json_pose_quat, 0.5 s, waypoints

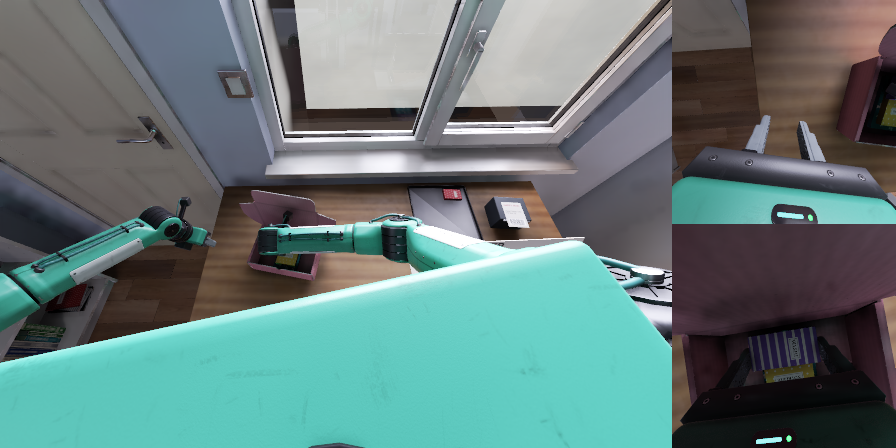R 530 77 50, 38 -16 -91, -40 -92 0, 93. L 557 352 122, 18 -9 -98, -42 -91 0, 40. Base. Head -12 60. Camera 120 -12 865, 48 -11 -87, -21 -98 0
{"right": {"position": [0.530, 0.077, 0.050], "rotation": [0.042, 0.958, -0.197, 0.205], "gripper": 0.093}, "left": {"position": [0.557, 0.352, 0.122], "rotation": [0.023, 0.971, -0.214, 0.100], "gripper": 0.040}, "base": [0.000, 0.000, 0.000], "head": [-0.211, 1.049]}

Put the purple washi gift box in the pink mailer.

{"right": {"position": [0.531, 0.076, 0.048], "rotation": [0.043, 0.958, -0.197, 0.206], "gripper": 0.109}, "left": {"position": [0.558, 0.352, 0.122]}}
